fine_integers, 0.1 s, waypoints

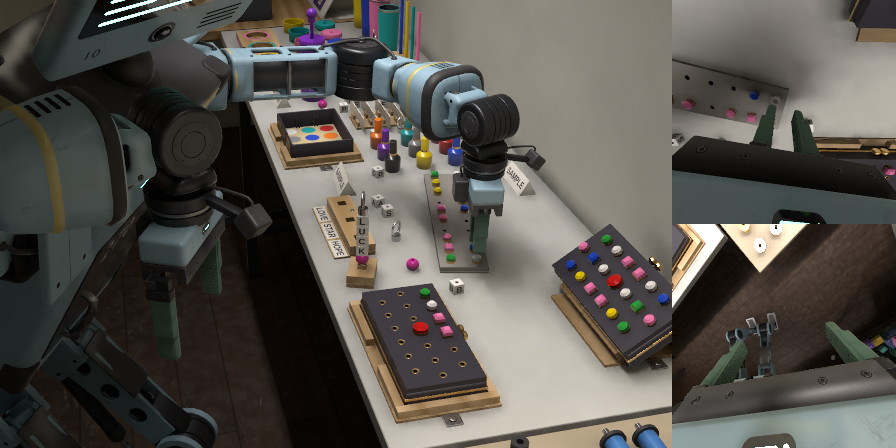R 332 -314 260, 0 0 -100, 0 -100 0, 110. L 588 244 63, 0 0 -100, 25 -97 0, 23. Base. Camera 670 -1060 827, -21 84 -50, 97 24 0
33190,-31431,25982,-31408,-3,-12,11000,58780,24366,6283,-31157,-4020,19,2340,0,0,0

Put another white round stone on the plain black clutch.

33189,-31440,25988,-31415,0,-10,11000,58941,25294,5506,-31087,-4157,13,2340,-2,-37,0
